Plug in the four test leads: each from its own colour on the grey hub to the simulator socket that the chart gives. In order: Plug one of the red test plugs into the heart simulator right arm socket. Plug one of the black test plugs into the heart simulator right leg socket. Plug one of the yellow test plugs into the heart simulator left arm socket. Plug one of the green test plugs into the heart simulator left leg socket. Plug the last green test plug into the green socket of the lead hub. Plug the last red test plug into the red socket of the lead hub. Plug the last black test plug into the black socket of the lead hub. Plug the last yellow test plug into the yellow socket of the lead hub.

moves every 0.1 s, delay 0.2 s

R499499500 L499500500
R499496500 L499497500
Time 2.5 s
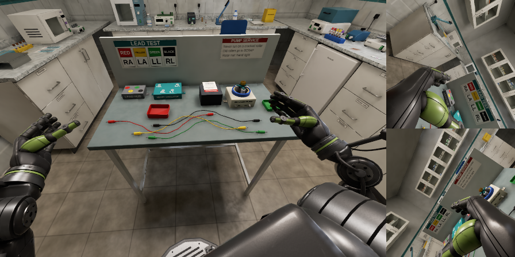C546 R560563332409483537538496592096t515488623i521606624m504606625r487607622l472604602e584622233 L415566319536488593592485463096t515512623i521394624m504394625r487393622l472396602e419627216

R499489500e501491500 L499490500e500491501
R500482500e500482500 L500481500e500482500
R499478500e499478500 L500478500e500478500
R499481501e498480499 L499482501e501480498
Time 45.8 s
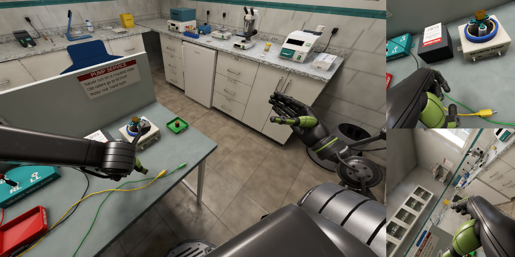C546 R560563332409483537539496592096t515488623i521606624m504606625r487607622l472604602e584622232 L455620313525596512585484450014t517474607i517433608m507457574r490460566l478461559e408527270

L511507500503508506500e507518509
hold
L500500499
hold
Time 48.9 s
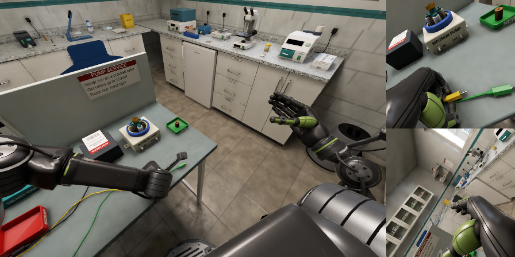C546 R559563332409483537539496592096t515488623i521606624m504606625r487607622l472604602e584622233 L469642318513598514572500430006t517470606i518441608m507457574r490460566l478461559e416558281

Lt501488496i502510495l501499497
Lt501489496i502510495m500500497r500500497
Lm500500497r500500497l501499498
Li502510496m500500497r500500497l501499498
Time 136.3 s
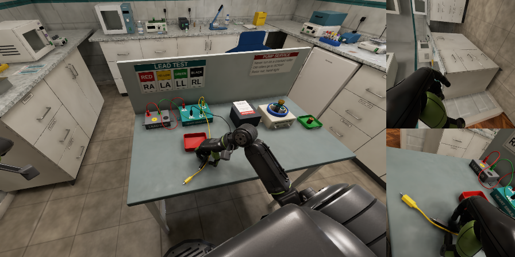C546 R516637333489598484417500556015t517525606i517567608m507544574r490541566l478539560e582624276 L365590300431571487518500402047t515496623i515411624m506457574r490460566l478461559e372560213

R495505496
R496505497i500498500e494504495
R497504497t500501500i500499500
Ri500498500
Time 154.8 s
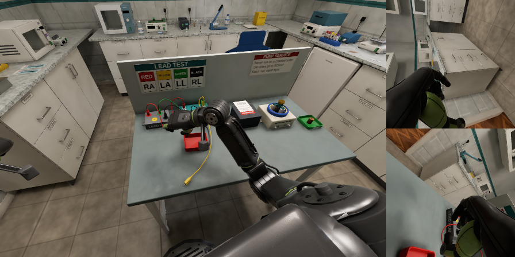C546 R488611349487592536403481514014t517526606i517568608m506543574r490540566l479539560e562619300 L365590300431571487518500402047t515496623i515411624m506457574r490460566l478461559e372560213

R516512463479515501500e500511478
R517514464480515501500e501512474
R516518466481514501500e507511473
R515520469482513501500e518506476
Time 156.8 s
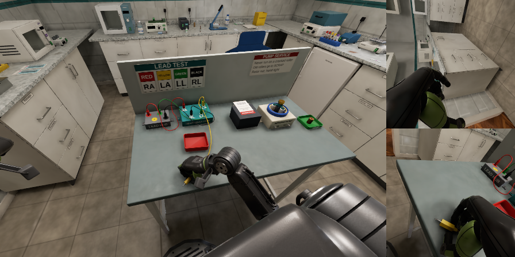C546 R499642315487598485424500565014t517526606i517567608m506543574r490540566l479539560e572630263 L365590300431571487518500402047t515496623i515411624m506457574r490460566l478461559e372560213

hold
hold
Rt500503501i501495500
hold
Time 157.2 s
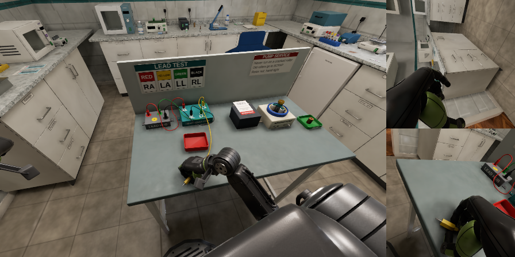C546 R499642315487598486424500565010t518529605i518563607m506543574r490540566l479539560e572630262 L365590300431571487518500402047t515496623i515411624m506457574r490460566l478461559e372560213

Rt500502501i501496500
Rt500503501i500496501
Rt500503501i500496501
Rt500501500i500499499r500500499
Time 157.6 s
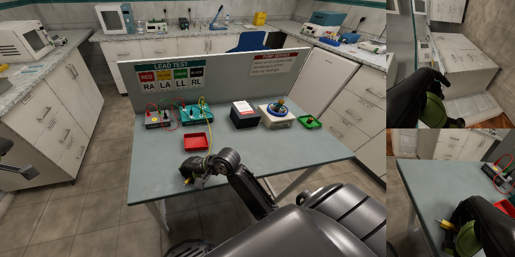C546 R499642315487598486424500565005t518531605i519559607m506543574r490540566l479539560e572630262 L365590300431571487518500402047t515496623i515411624m506457574r490460566l478461559e372560213

Rt500505498i501495497m500500498r500500497l500500498
Rt501509496i502491495m500500497
Rt501509496i502490495m500500497r500500497l500500497
Rt501510496i502489495m500500497r500500497
Rm500500497l501501498
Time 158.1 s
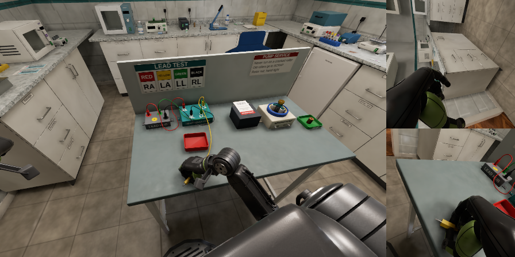C546 R499642315487598486424500565002t518534605i519558607m506543572r490540564l479539558e572630262 L365590300431571487518500402047t515496623i515411624m506457574r490460566l478461559e372560213

Rm500500497r500500497l501501498
hold
Rt500509496m500500497r500500497l500500498
R501501499
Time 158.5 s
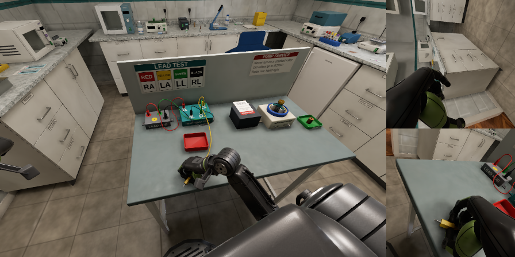C546 R499642315487598486424500565001t519534605i522558607m506543568r491540561l479540555e572630262 L365590300431571487518500402047t515496623i515411624m506457574r490460566l478461559e371560213

R501493500t500507497i499491496m500500497r499501497l500500498
R501482502501499499500m500501497l500500498
R501469505503499499500t501505497i498493496l500501498e490500521
R501461507504498498500t501502499i499495498r500501499e486499530
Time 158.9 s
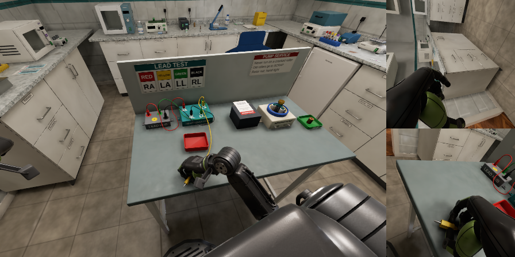C546 R499640315488598486424500565001t518534606i521558608m506543565r490541558l479540553e572630263 L365590300431571487518500402047t515496623i515411624m506457574r490460566l478461559e372560213

R501453510506497497500t501501499i500496499m500501500r500502499l500501499e483494545
R501446514509497495500i501496498e493482565
R501444520511496494500t500503498i501495498e506465581
R502445526512495493500t500504498i501494497e514449583
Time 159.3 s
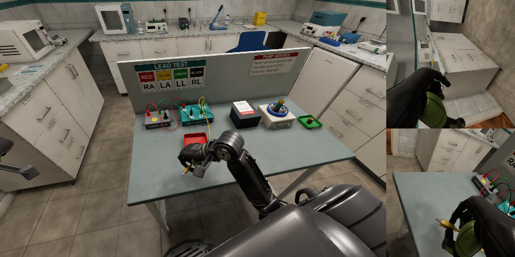C546 R499623319492599493422498563003t519534606i519558608m506545563r490542556l478541551e567629276 L365590300431571487518500402047t515496623i515411624m506457574r490460566l478461559e372560213

R502452534514494492500t500505497e518440571
R501460542516494492500i501493496m500500499e520440553
R500471548517494492500t500507496i501492496e512455534
R496480551518493491500
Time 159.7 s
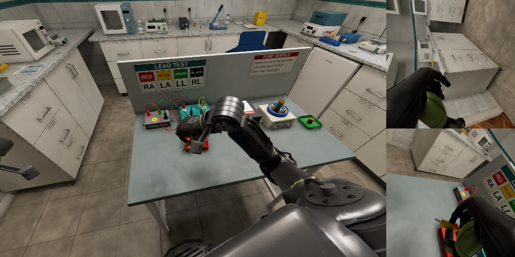C546 R499601333503599513417495556003t518534606i519558608m506545563r490543556l478542551e571609309 L365590300431571487518500402047t515496623i515411624m506457574r490460566l478461559e372560213

R486489551519493491500
R475495549519493492500
R464502545518493492500e470498509
R456507541517494492500e461503507
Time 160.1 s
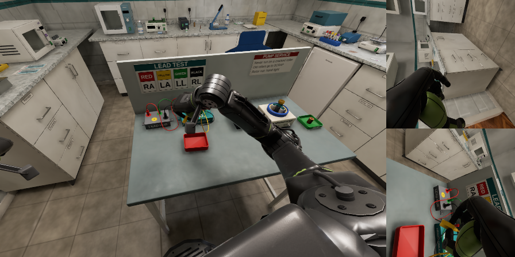C546 R496593356514591539412494546002t518534606i518557608m506545563r490543556l478542551e572594321 L365590299431571487518500402047t515496623i515411624m506457574r490460566l478461559e372560213

R451510536516494493500
R448513532516494493500
R448517531516494494500
R451521532515494494500
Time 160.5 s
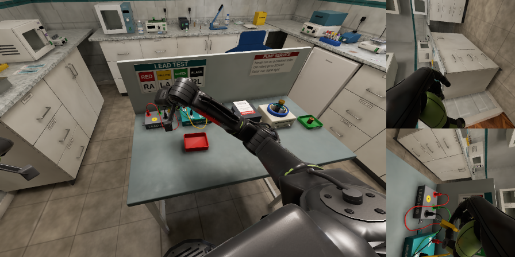C546 R477596375520577560407495537002t518534606i518557608m506545563r490543556l478542551e557593325 L365590299431571487518500402047t515496623i515411624m506457574r490460566l478461559e372560212

R459526533514494494500
R468530533513494494500
R482529526511495496500
R493524518508497498500
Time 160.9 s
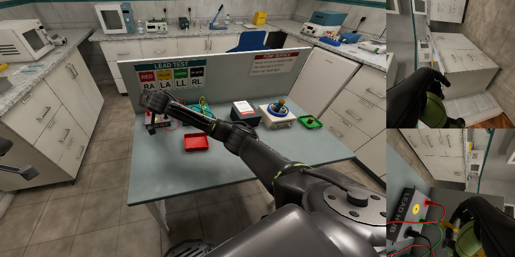C546 R459606391522561576404499529002t518534606i518557608m506545563r490543556l478542551e541593325 L365590299431571487518500402047t515496623i515411624m506457574r490460566l478461559e372560212

R498514508504498499500
R500505501t500505497i501494497
Rt500503498i501496498
Rt500502499i501497499m500500501
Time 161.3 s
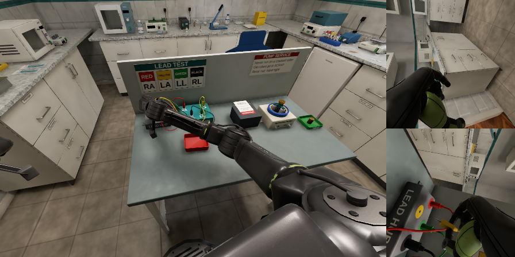C546 R455614398522553582403500526002t518534606i518557608m506545563r490543556l478542551e536594323 L365590299431571487518500402047t515496623i515411624m506457574r490460566l478461559e372560212

R500500499m500500502r500500501l500500501
R498509501499500499500
R497517502499500498500i500496498
R498518501500500498500
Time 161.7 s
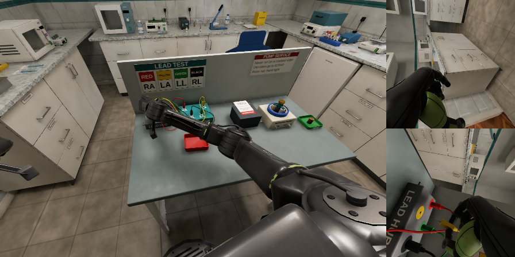C546 R455615398522553582403500525003t518533606i519558608m506545564r490543556l478542551e536595323 L365590299431571487518500402047t515496623i515411624m506457574r490460566l478461559e372560212

R500514500
R501510499
R501507499
R501503498
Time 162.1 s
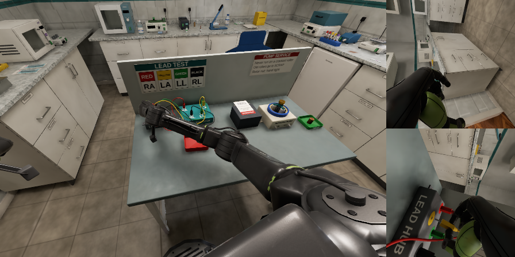C546 R454622399523553582403503526003t518533606i518558608m506545564r490543557l478542552e533596321 L365590299431571487518500402047t515496623i515411624m506457574r490460566l478461559e372560212

R502500497
R501499496
R500499495
R499499493
